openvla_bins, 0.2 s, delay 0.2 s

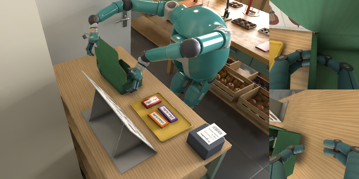R -269 -226 1500, 1 100 4, -71 -2 70, 44, tips 0 -31 129, 12 30 131, -12 30 131. L -54 4 1320, -53 83 17, -60 -52 61, 5, tips 0 10 127, 12 -12 132, -12 -12 132. Base. Camera 888, 2 -76 -65

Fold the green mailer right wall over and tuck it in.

128 128 128 128 128 128 90 128 128 128 128 128 128 128 128 128 128 128 128 128 128 128 0 128 128 128 128 128 128 128 128 128 128 128 128
